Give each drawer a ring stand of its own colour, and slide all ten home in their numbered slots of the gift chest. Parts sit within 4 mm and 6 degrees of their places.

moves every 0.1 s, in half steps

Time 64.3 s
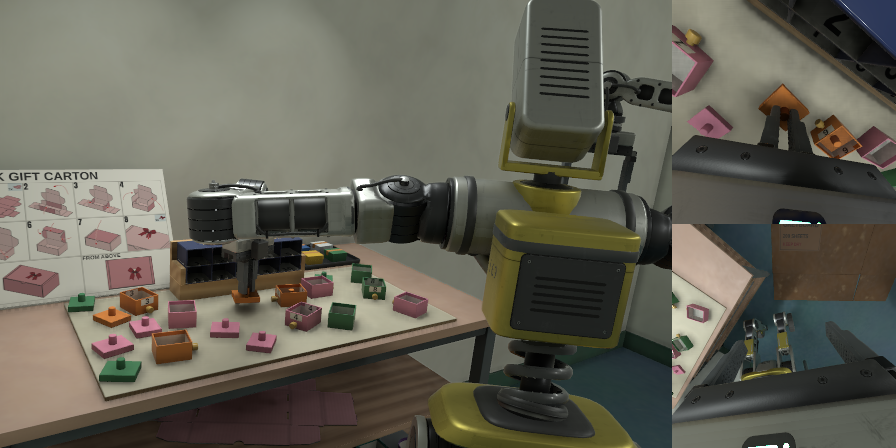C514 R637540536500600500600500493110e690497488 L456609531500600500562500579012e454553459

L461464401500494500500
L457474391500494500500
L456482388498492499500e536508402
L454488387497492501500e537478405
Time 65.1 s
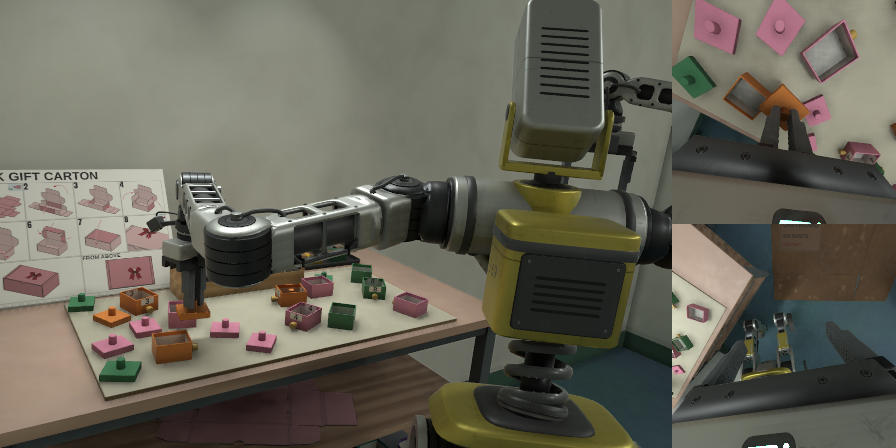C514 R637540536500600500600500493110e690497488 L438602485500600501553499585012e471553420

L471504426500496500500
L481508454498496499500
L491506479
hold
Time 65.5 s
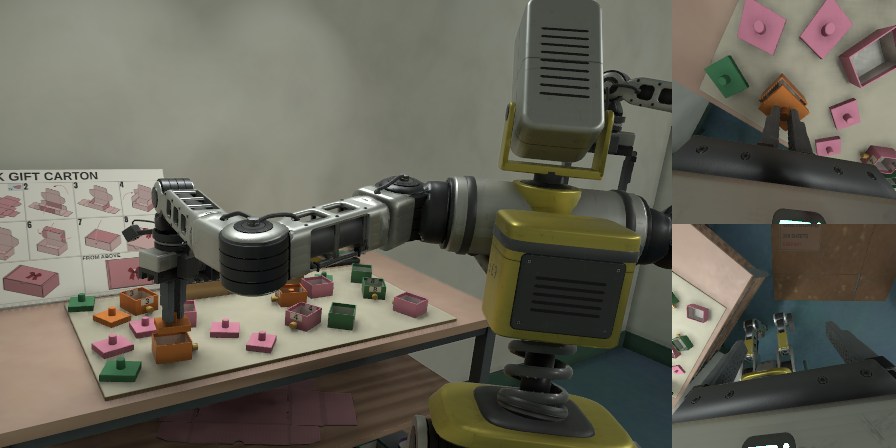C514 R637540536500600500600500493110e690497488 L434603473500600500551500586012e476552415

hold
hold
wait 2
L501500503
hold
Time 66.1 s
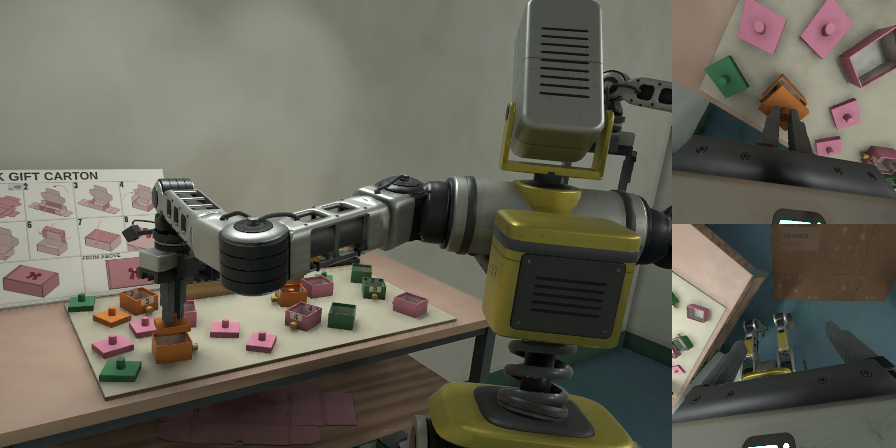C514 R637540536500600500600500493110e690497488 L434603474500600500551500586012e476552415

hold
hold
L500512500
L500522500
L499526497
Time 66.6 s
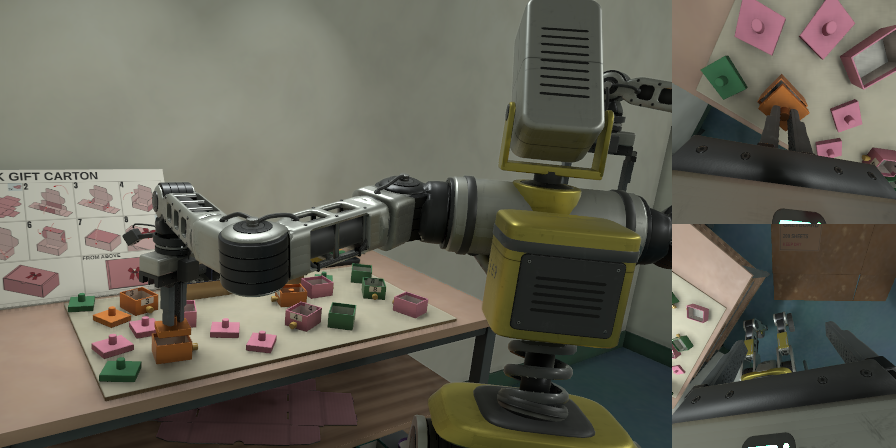C514 R637540536500600500600500493110e690497488 L434605474500600500551500586012e476553415

L498524499
L500530500
L500534500e498512506
L500532500498500499500e499508502
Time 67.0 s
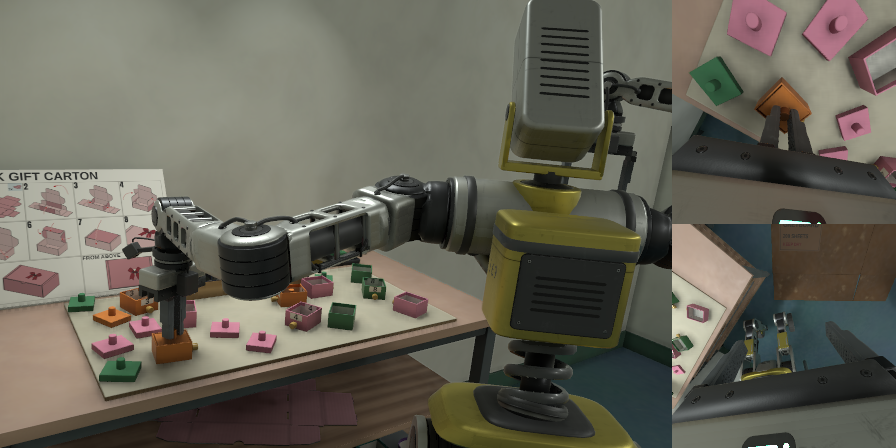C514 R637540536500600500600500493110e690497488 L434612474500600500551500586012e476555415

L500524500e497496501
L500514500e498488499
L500506500500500500510e498486499
L500502500500500500508e498488499
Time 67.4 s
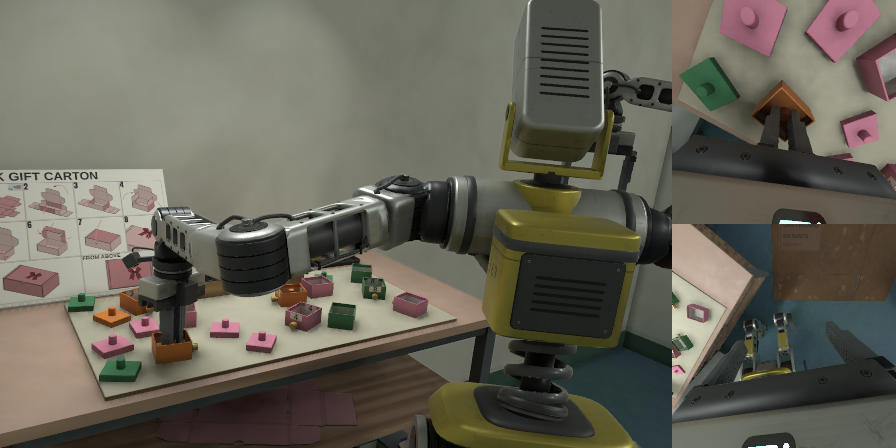C514 R637540536500600500600500493110e690497488 L434615474501600499551500586020e475553416

hold
hold
hold
hold
hold
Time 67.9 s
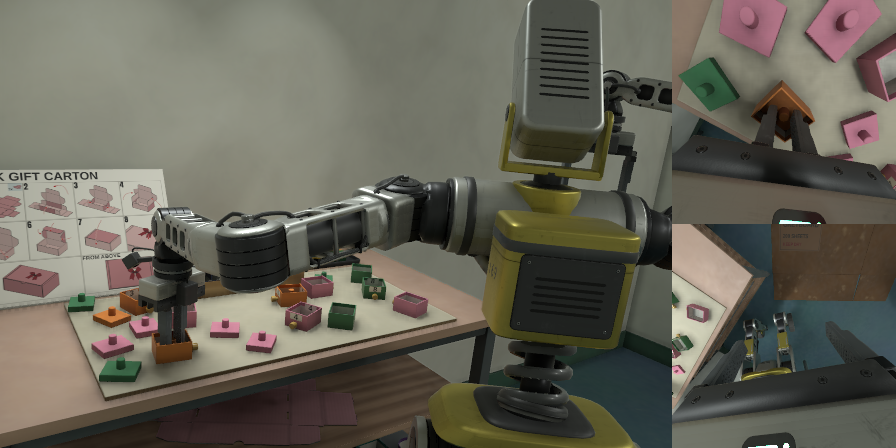C514 R637540536500600500600500493110e690498488 L434615474501600499551500586020e475552416

L500486500
L499470502
L488456515
L472452532502498501500
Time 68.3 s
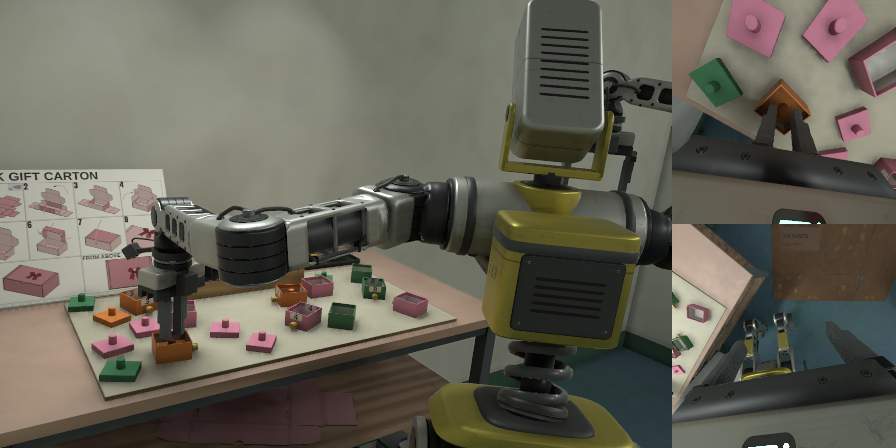C514 R637540536500600500600500493110e690498488 L433610475501600499551500586020e474550416

L453460555e456494552
L440472571500496500500e446500571
L436486576500496500500
L441498567501496503505
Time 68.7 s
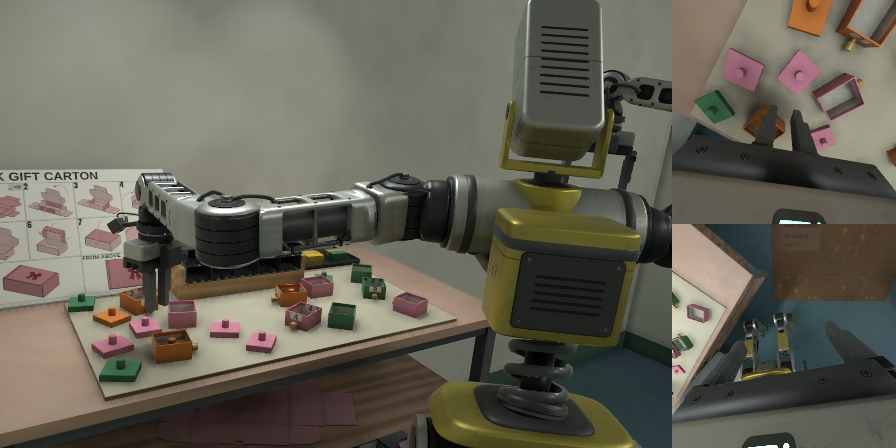C514 R637540536500600500600500493110e690497488 L421603488501600500549500587020e463549430

L458508546
L477512525
L490510509
hold
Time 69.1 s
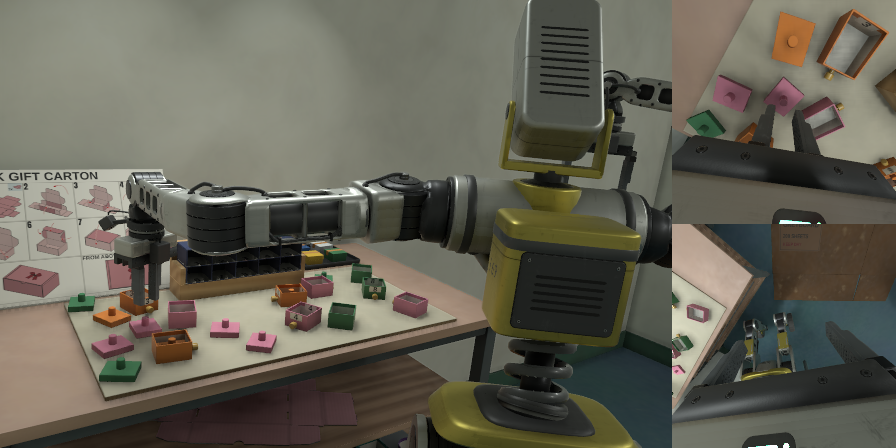C514 R637540536500600500600500493110e690497488 L415605495500600500548500588025e459548438

L500500500
hold
L500502500
L500514500
L501526498
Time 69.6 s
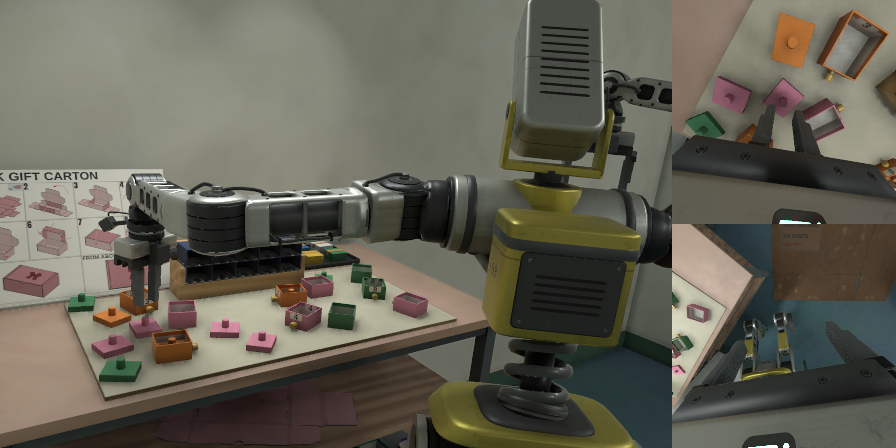C514 R637540536500600500600500493110e690497488 L415606495500600500548500588025e459548438

L501538498e499512502
L500542500500498500500
L499534502
L500520500
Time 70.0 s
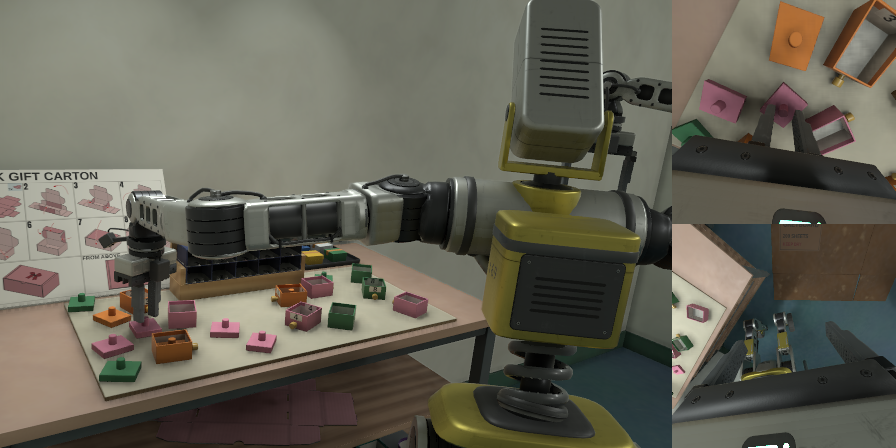C514 R637540536500600500600500493110e690498488 L415614495500600500547500588025e459550439

L501512498
L500508500
hold
hold
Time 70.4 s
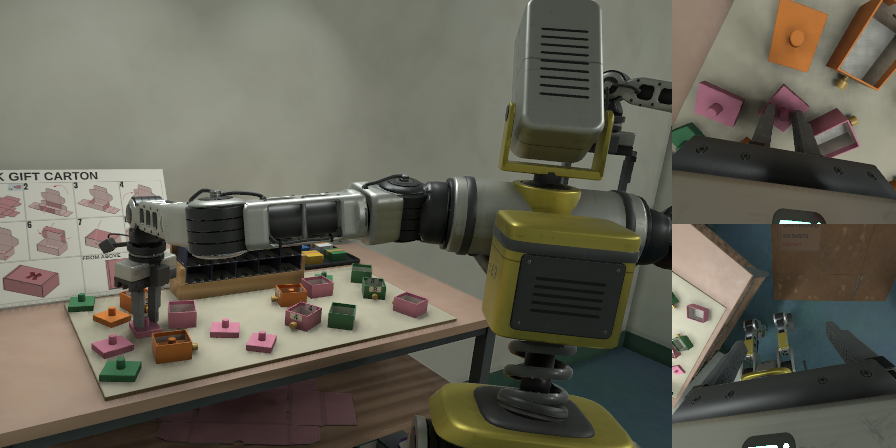C514 R637540536500600500600500493110e690497488 L415616495500600500547500588025e459550439

L500500500500500500475
hold
hold
hold
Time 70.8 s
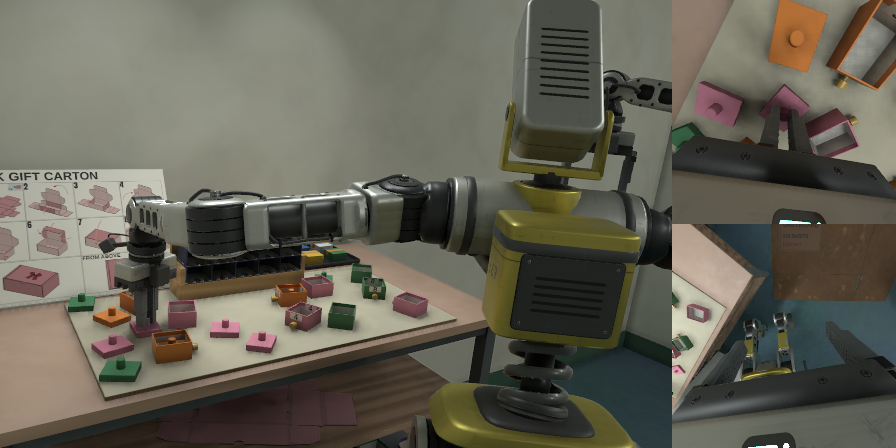C514 R637540536500600500600500493110e690497488 L415616495500600500547500588013e459550439

L500496500
L500480500
L503462503500502500500
L521440519500512500500e501496498
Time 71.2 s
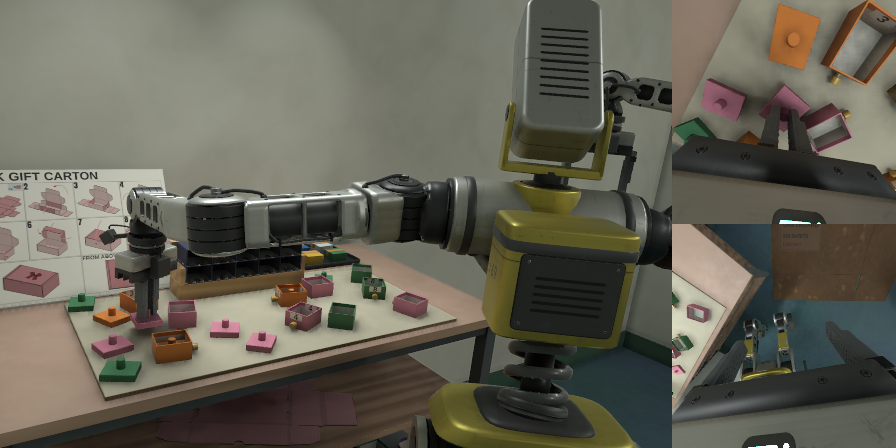C514 R637540536500600500600500493110e690497488 L416610496500600500549500587013e459549438

L539426537500522500500
L554442553498530499500
L560472560498534499500
L544502547501526498500
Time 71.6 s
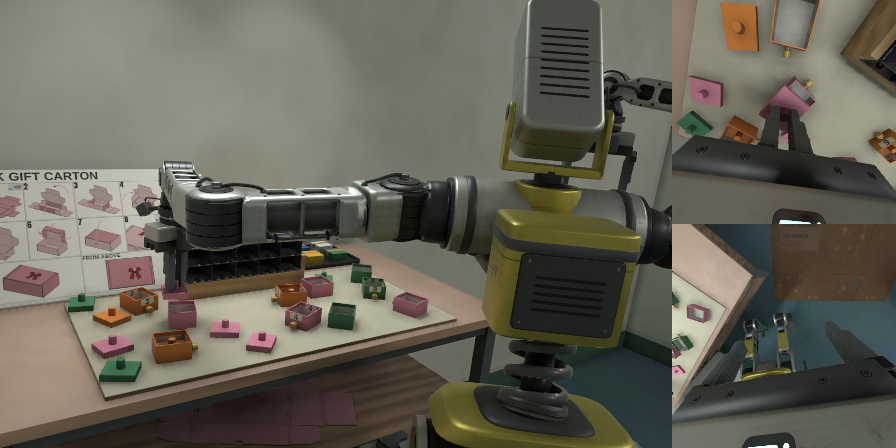C514 R637540536500600500600500493110e690497488 L427600507499600500567501574013e458547441

L523518524501514498500
L510516508
hold
L500502500
hold
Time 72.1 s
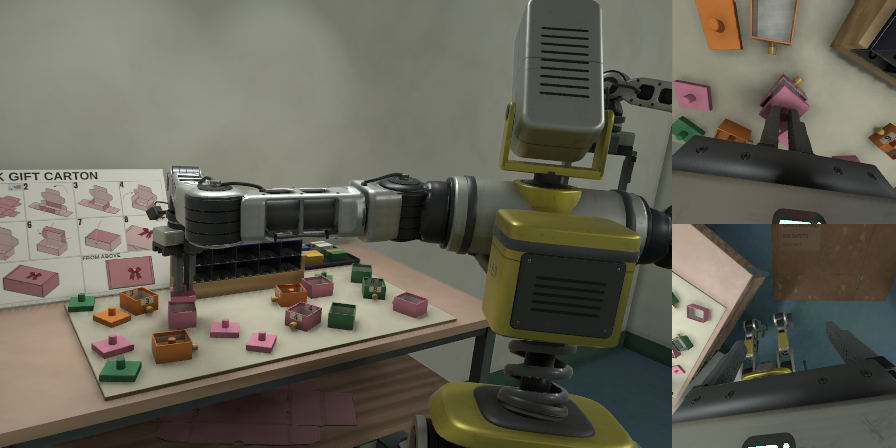C514 R637540536500600500600500493110e690497488 L429603509500600500569500572013e457547443

hold
hold
L500510500
L501522498e499506504
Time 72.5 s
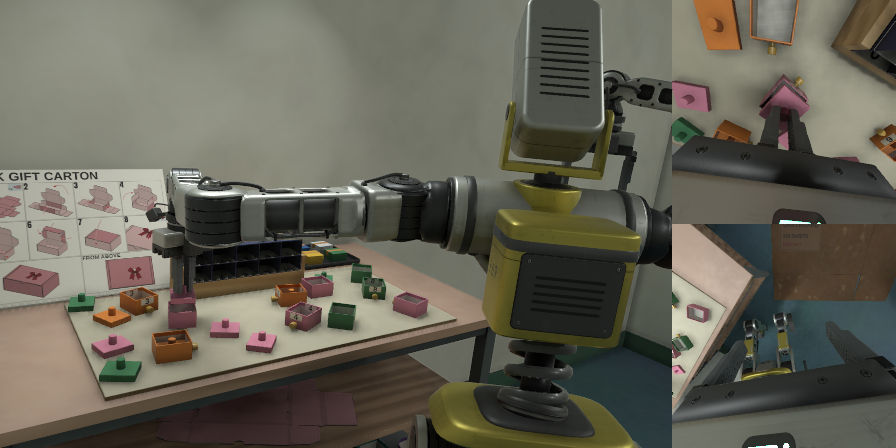C514 R637540536500600500600500493110e690497488 L429604509500600500569500572013e457547443

L498526499e499506504
L498524499e499504504
L500530500e498502506
L500536500e498502506
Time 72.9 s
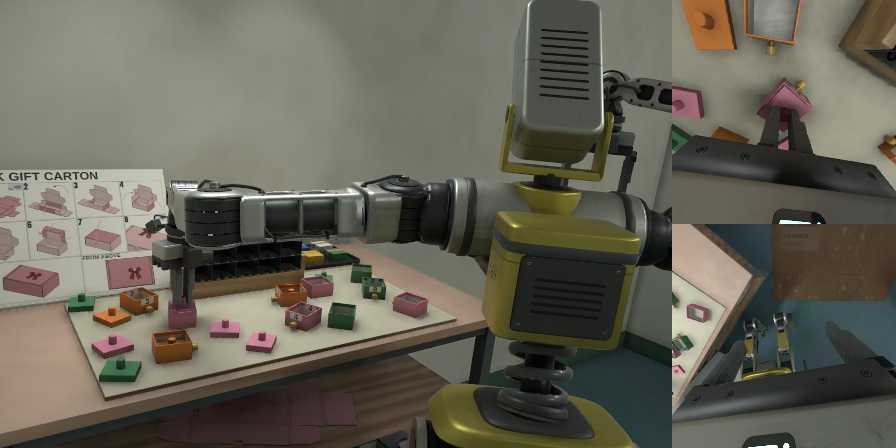C514 R637540536500600500600500493110e690498487 L429611509500600500569500572013e457548443

L500532500500500500500e498502506
L500522500e498502506
L500514500e501504503
L500508500500500500510
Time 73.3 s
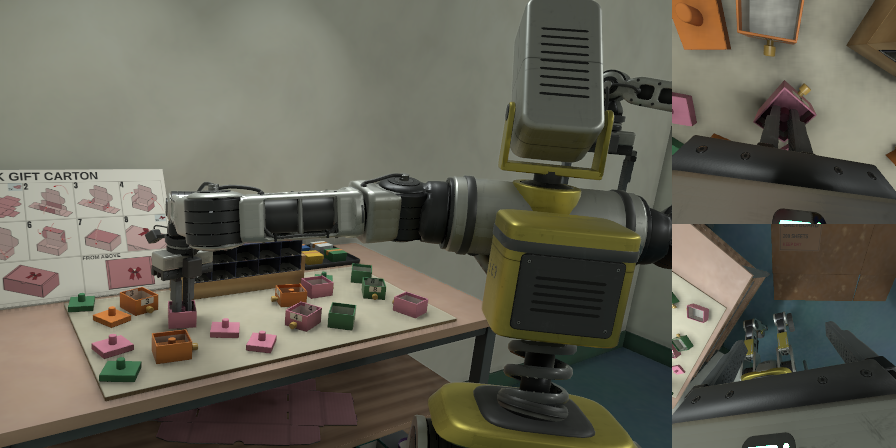C514 R637539536500600500600500493110e690497488 L428615509500600500569500572013e457549444

L502504501500500500508
hold
L500498500
hold
hold
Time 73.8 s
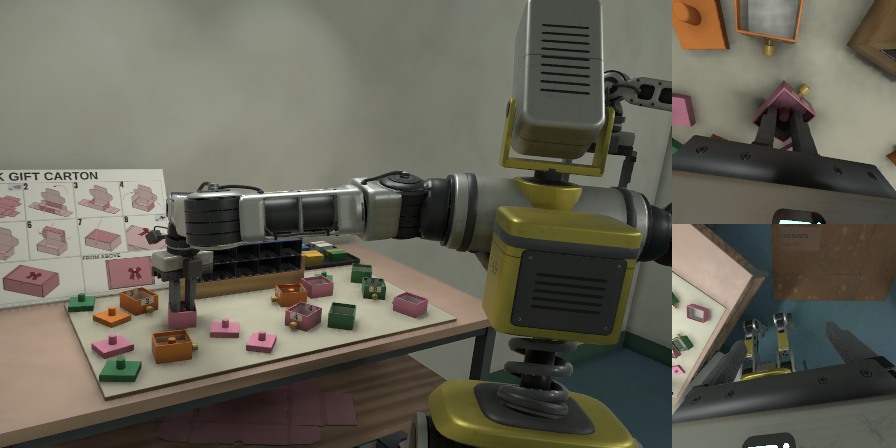C514 R637540536500600500600500493110e690497488 L429615509500600500569500572021e457549444

hold
L500482500
L496462499
L472452495500490500500
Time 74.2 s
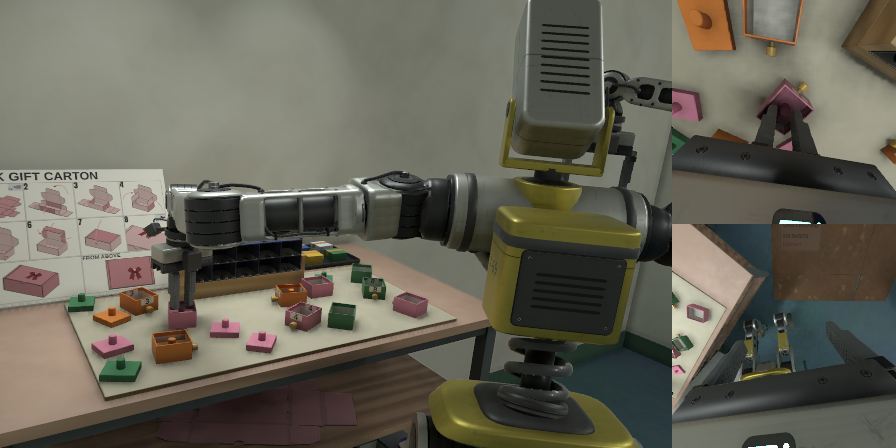C514 R637540536500600500600500493110e690497488 L428610509500600500569500573021e457548443

L443452491500478500500
L416462489500468500500e491498529
L398476486500460500500e487498544
L394490484500458500500e487496555
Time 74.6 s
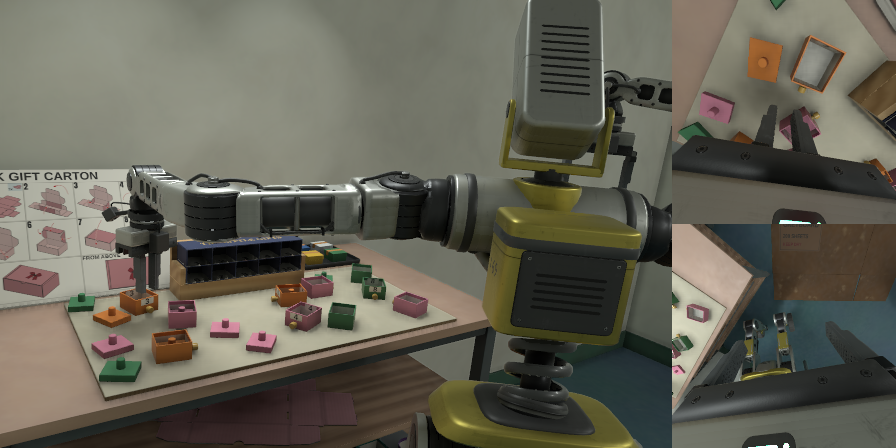C514 R637540536500600500600500493110e690497488 L409603506501600500548500588021e455547449

L403498485499462502504e489496560
L429508489501474503500e492492548
L457514494501484503500e496496533
L480510496
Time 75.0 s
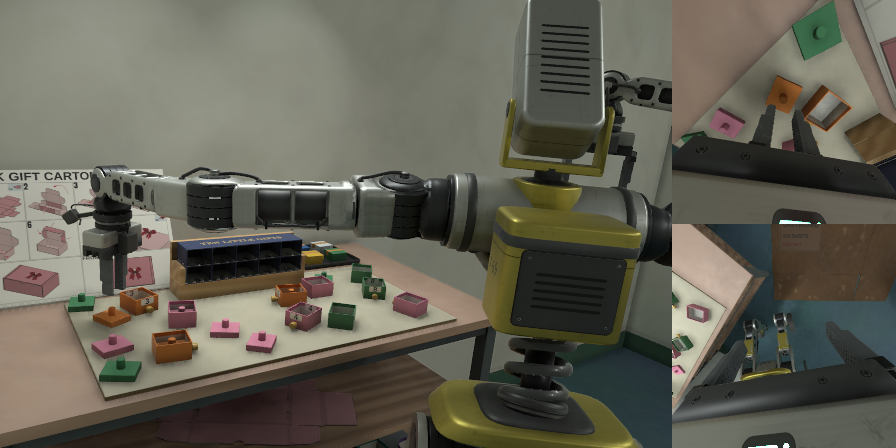C514 R637540536500600500600500493110e690497488 L396605503501600501532499595025e453546460

L492504499499498502500
hold
hold
L500514500
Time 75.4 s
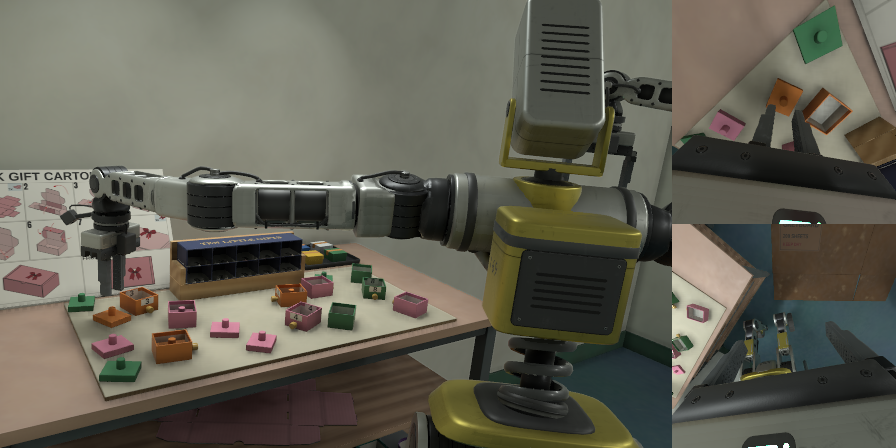C514 R637540536500600500600500493110e690496488 L395605504500600500532500595025e453546461

L499528497
L498538499
L498542499
L500534500
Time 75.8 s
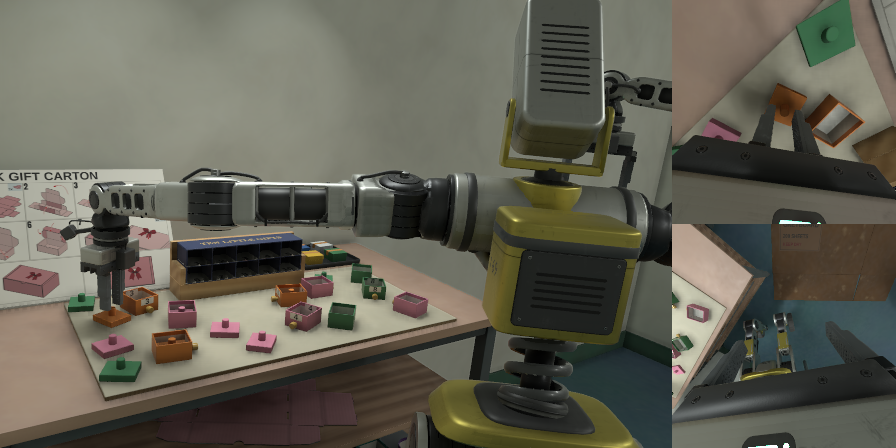C514 R637540536500600500600500493110e690496488 L395613503500600500532500595025e453546462

L500522500
L500512500
L500506500
hold
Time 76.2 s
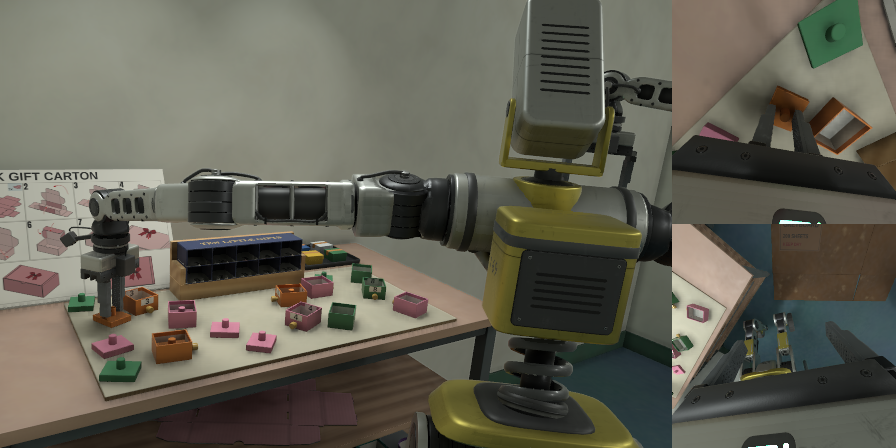C514 R637540536500600500600500493110e690496488 L395616503500600500532500595025e453546463

hold
L500500500500500500475
hold
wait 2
L500498500
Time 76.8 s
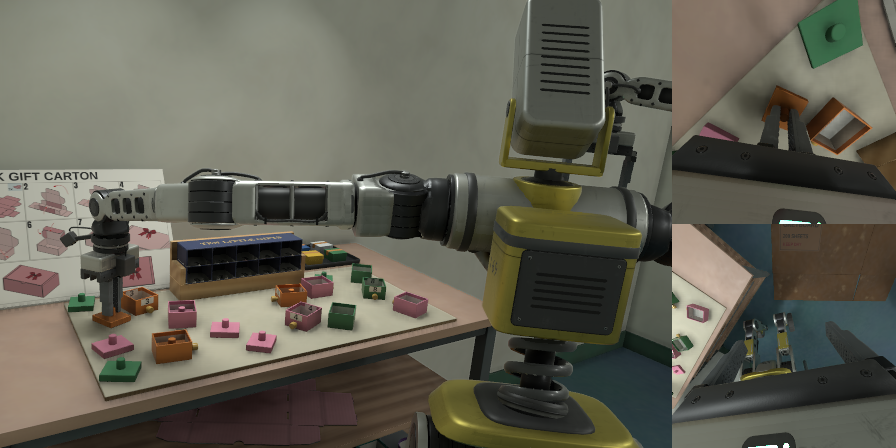C514 R637540536500600500600500493110e690496488 L395616503500600500532500595012e453546463

L500482500
L502462505
L512440524500506500500
L522428549498512499500
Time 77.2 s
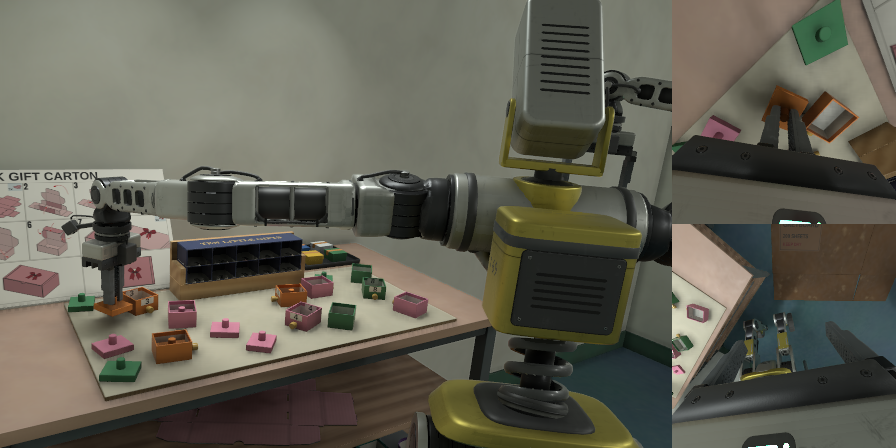C514 R637540536500600500600500493110e690496488 L396608505500600501533500594012e453545462

L531444570498518499500
L533472580500520500500
L524500559500514500500
L514518531500508500500
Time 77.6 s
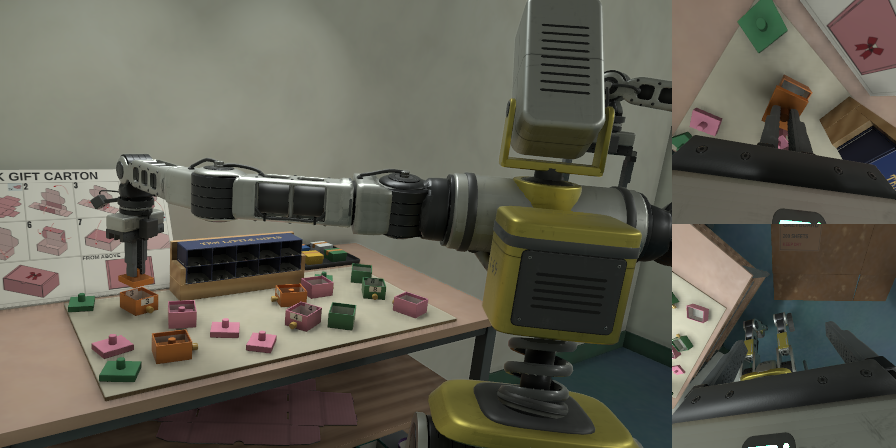C514 R637540536500600500600500493110e690496488 L402601520500600500545500589012e453544469

L505516510
L501506503
hold
hold
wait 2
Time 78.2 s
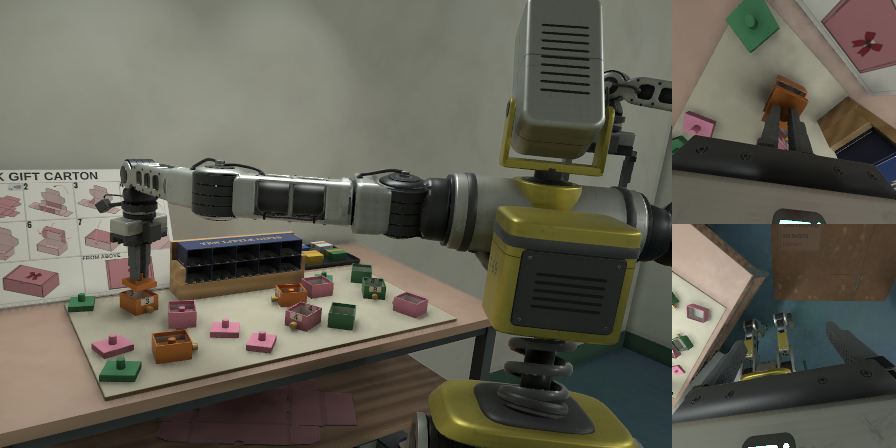C514 R637540536500600500600500493110e690496488 L403603521500600500546500589012e453544470

L500510500502500501500
L500522500
L500526500
L500524500501500503500
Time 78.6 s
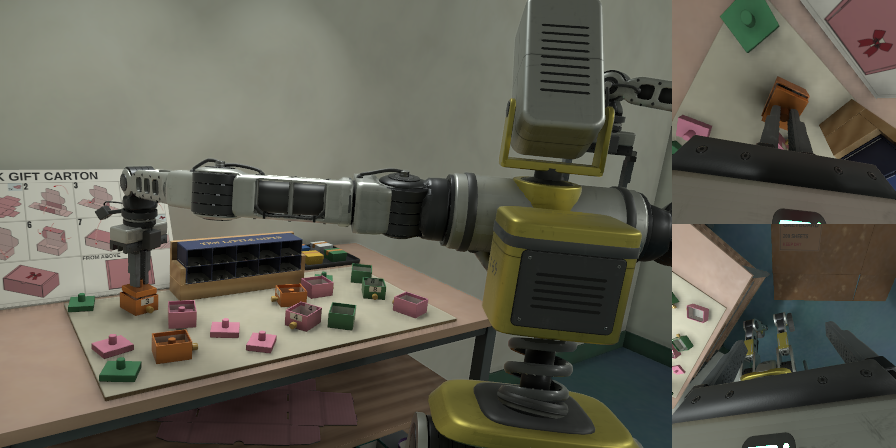C514 R637540536500600500600500493110e690496488 L402607521499600501546500589012e453544469

L500530500
L498536499500500500500
L499530502
L500522500
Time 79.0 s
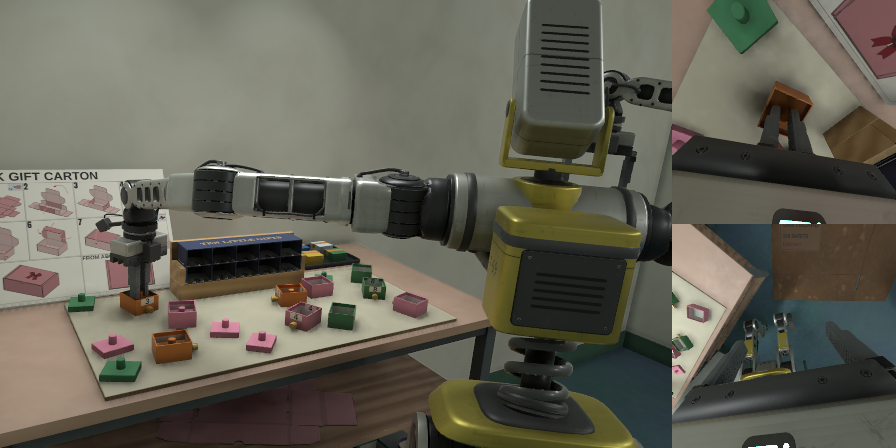C514 R637540536500600500600500493110e690496488 L402614521499600501546500589012e453544471

L500514500
L500506500500500500510
L500502500500500500508
hold
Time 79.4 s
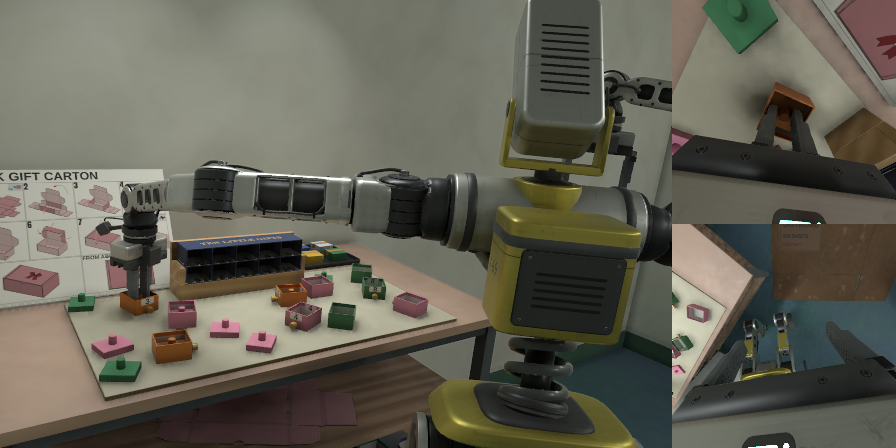C514 R637540536500600500600500493110e690496488 L402615521499600501546500589020e453544471

hold
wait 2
L500484500
L501464496
L508452475499494497500e502506462
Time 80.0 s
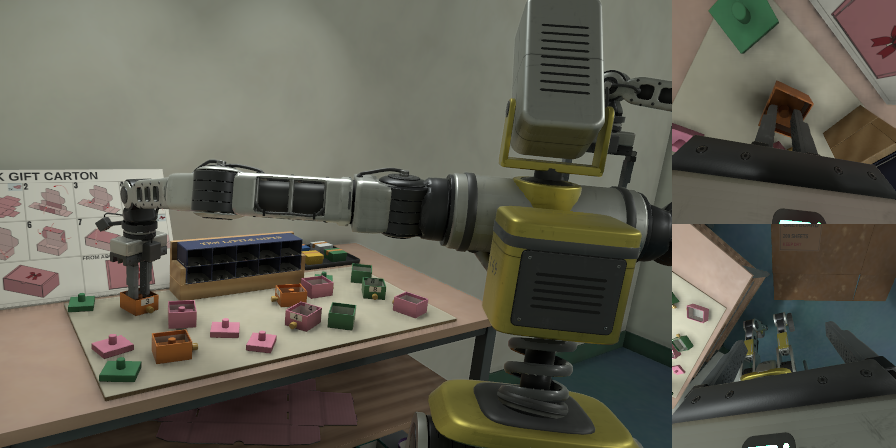C514 R637540536500600500600500493110e690496488 L402612521499600501546500589020e453544470

L512450447498488495500e502512441
L519460419497482492500e504514424
L524474400495480490500e509510416
L526484390494478489500e516510414
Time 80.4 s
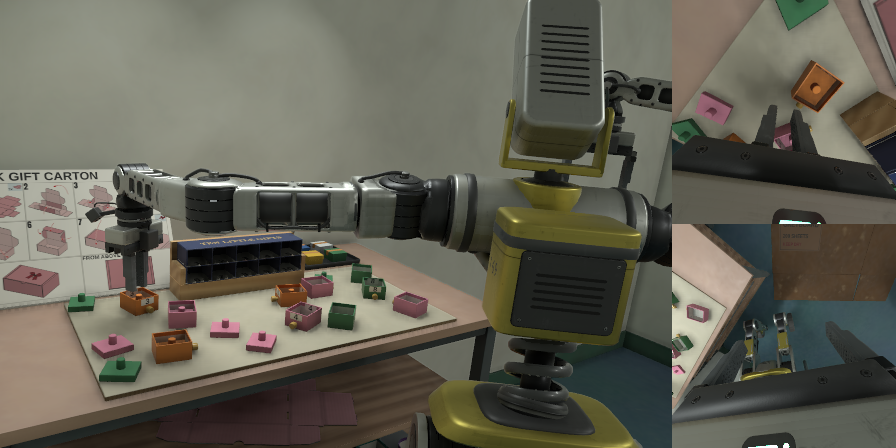C514 R637540536500600500600500493110e690497488 L406603505504600499535500594020e454546454

L526488390496476488504e522508416
L525492392496476488500e526508422
L526496390496476488500
L528500391499476487500
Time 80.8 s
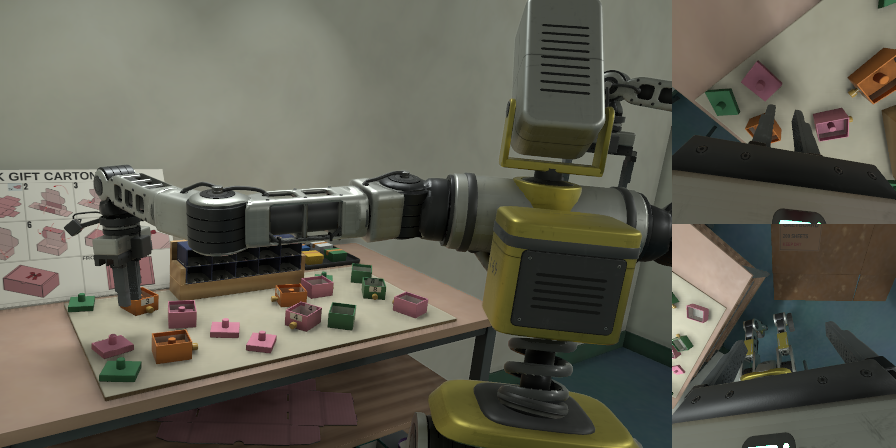C514 R637540536500600500600500493110e690497488 L412601481513599498518500598024e460548436

L528504391499478487500
L524506395498478489500e533484442
L522510406498480489500
L516512431499486491500
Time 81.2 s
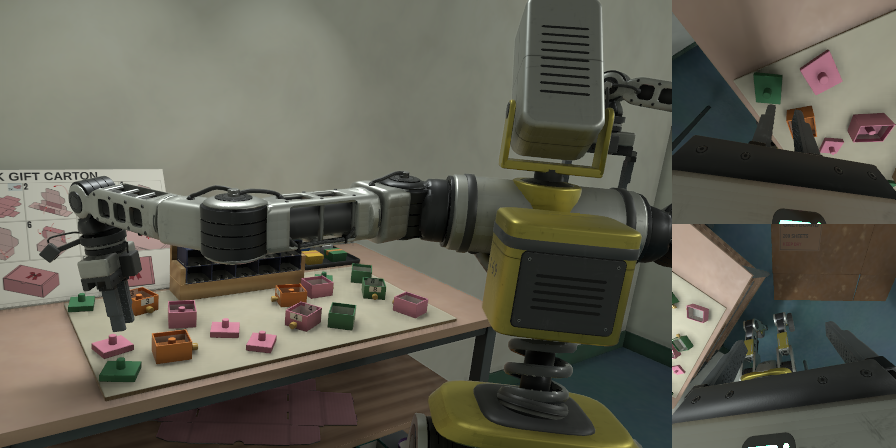C514 R637540536500600500600500493110e690497488 L418602459522598500501500600024e468546423

L510514459500492496500
L505510483
hold
hold
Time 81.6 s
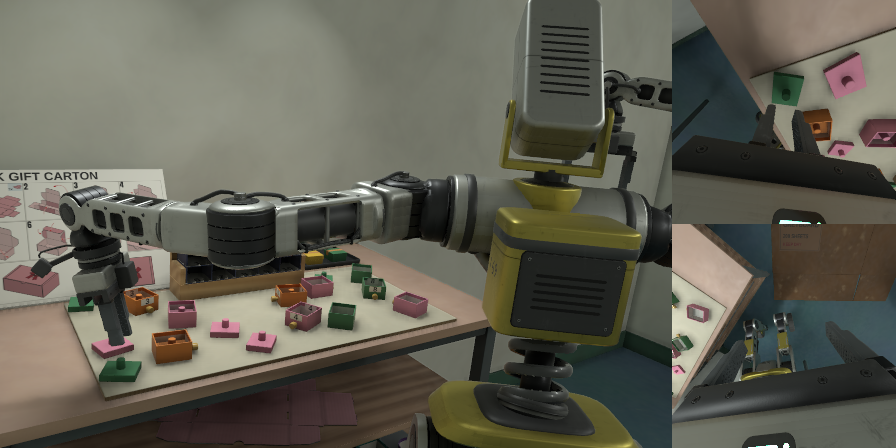C514 R637540536500600500600500493110e690497488 L419604453524597501498500600024e470546420

L497514501
L497528501
L500538500
L500542500
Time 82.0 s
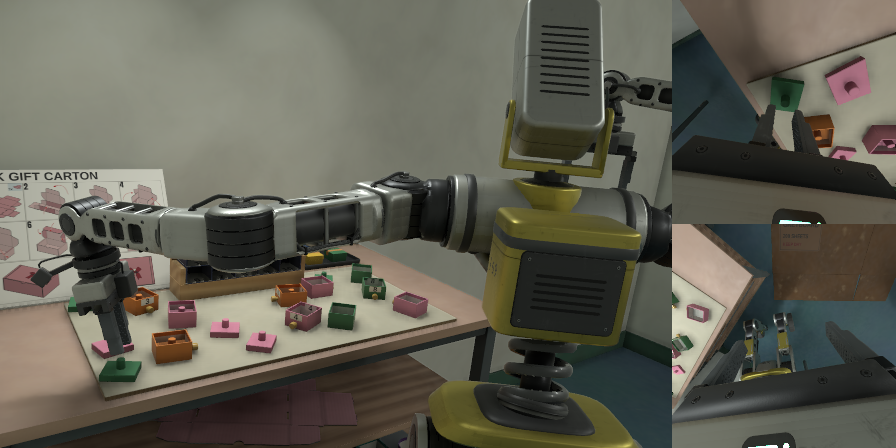C514 R637540536500600500600500493110e690497488 L419609453524597500498500600024e470548421

L500534500500498500500
L500522500
L500512500
L500506500500500500475
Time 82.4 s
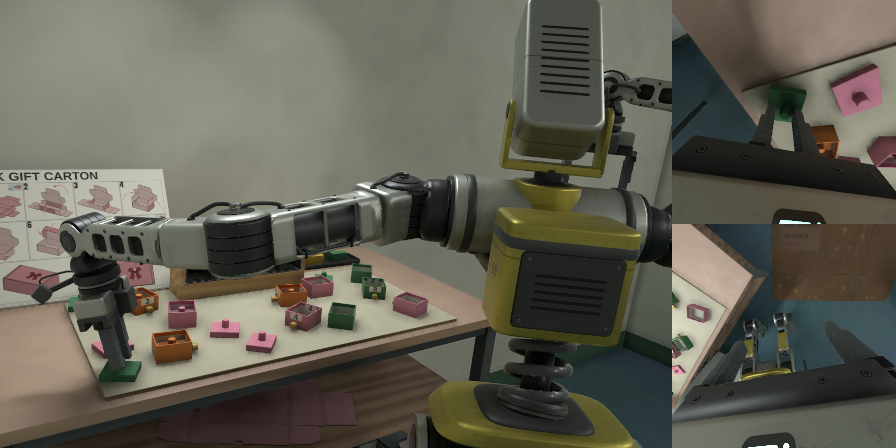C514 R637540536500600500600500493110e690497488 L419615453524597501497500600024e470550421

L500504500
hold
hold
L500498500
L500484500e503500497
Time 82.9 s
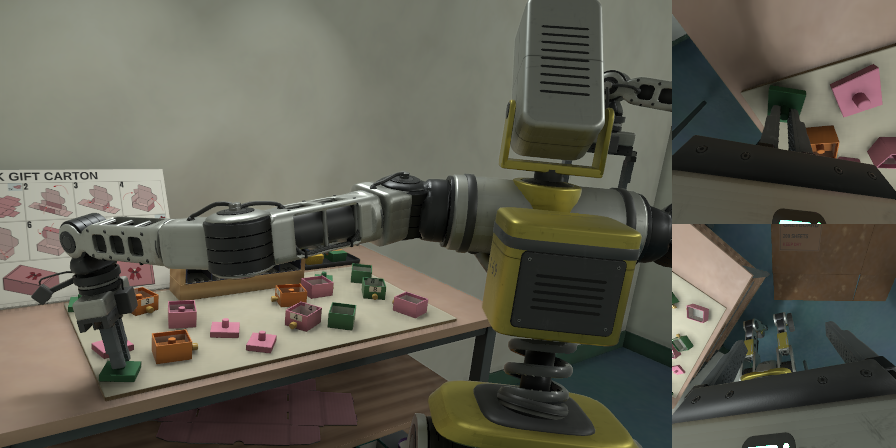C514 R637540536500600500600500493110e690497488 L419615453524597500497500600012e470550421

L505464504500504500500
L525440518500514500500
L545428533500526500500e508450484
Re500500500 L565436547500536500500e510450485
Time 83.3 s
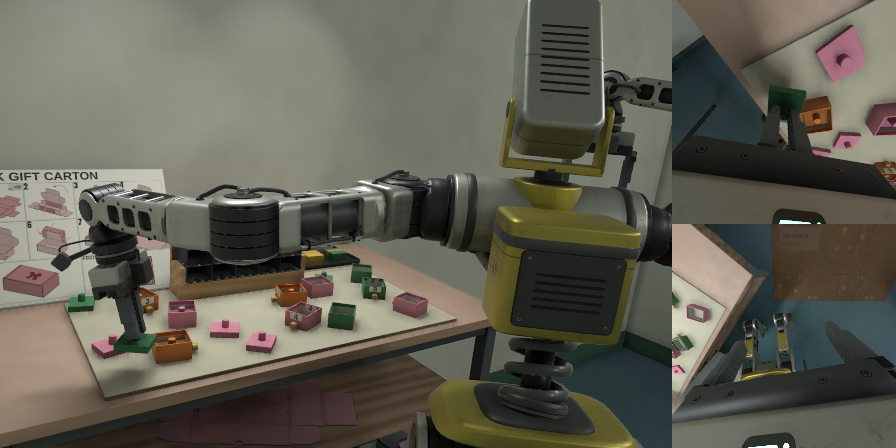C514 R637540536500600500600500493110e690497488 L426602458523597497511501599012e471544419

L578454559501544498500e507466492
L585470563501548498500e503484497
L587478564501548498500e496496505
L588484565501548498500
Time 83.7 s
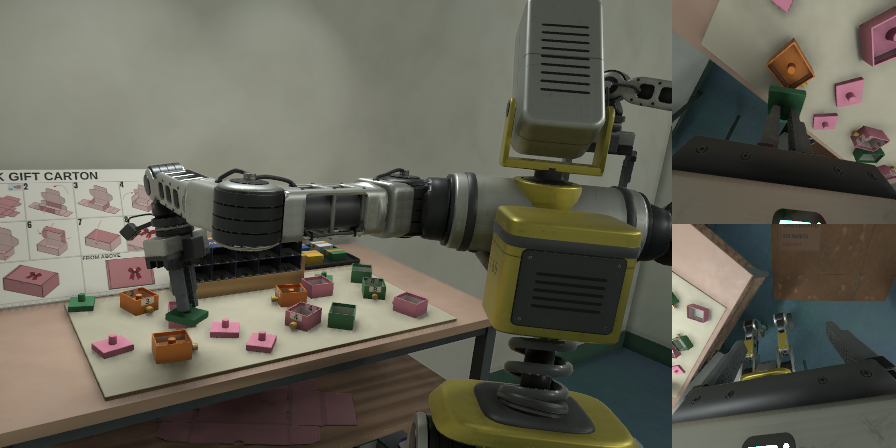C514 R637540536500600500600500493110e690496488 L444595472521597489544501590012e473539418

L588488567501550498500e482480523
L588494567500550500500e477472532
L588496567500550500500
L588498567501550498500
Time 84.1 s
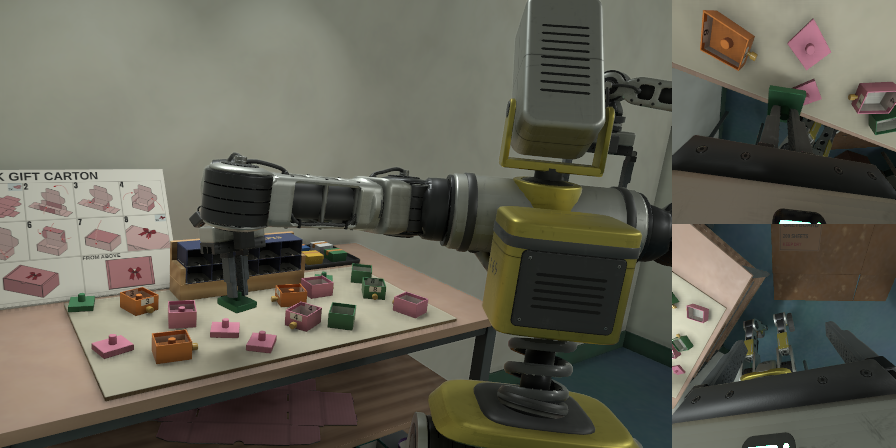C514 R637540536500600500600500493110e690497488 L463594486515597482574501567012e468535424

L588502567501550498500
L588504567501548498500
L588506567501548498500
L588506567501550498500
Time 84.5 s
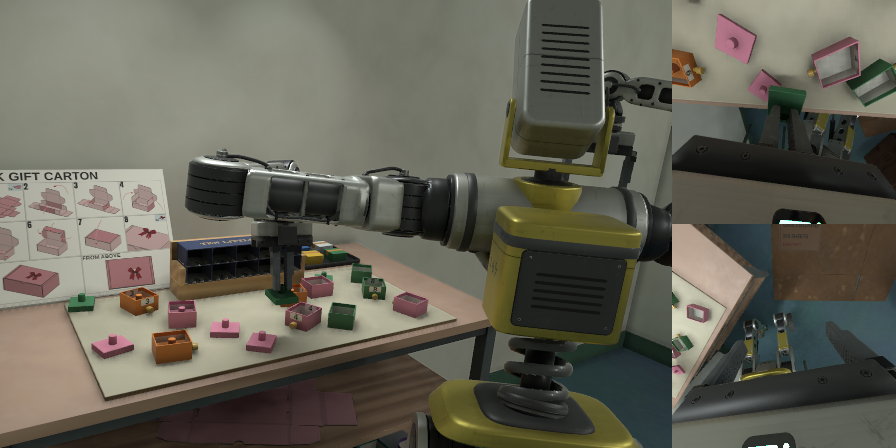C514 R637540536500600500600500493110e690496488 L482595501508597477594500535012e458536441

L588510565500550500500
L587512564500548500500
L587516564501548498500
L583518563501546498500
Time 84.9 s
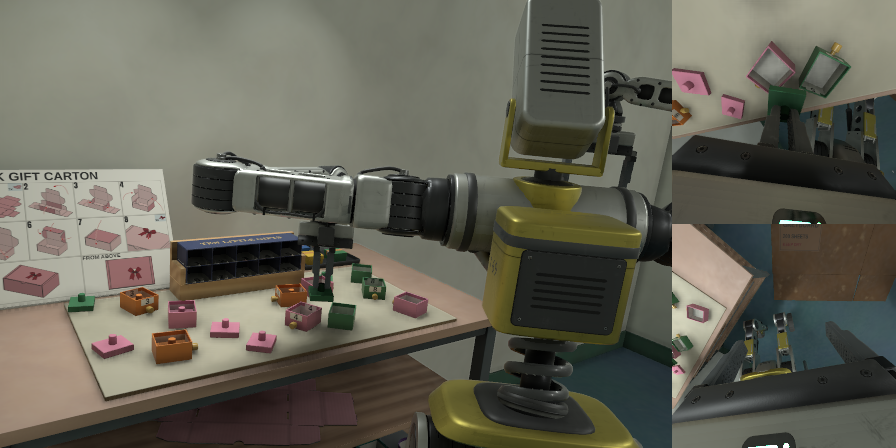C514 R637540536500600500600500493110e690496488 L500598514499597476600500499012e453541470

L575522555500542500500
L553522540500530500500
L530520522501518498500e513504550
L513512510e506498517
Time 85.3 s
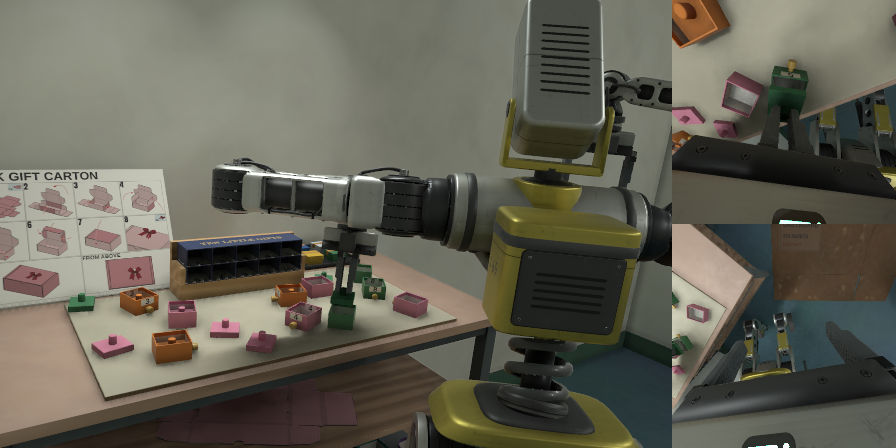C514 R637540536500600500600500493110e690496488 L510602522495597476598500479012e456545490

hold
L500500500500500500500
hold
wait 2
L500512500
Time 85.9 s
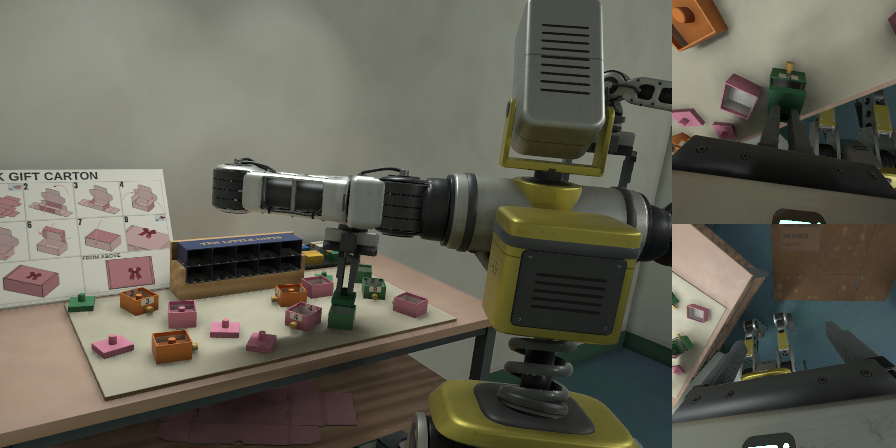C514 R637540536500600500600500493110e690497488 L511602522495597476598500479012e457545491

L500522500501502503500
L500526500
L501524498
L500530500
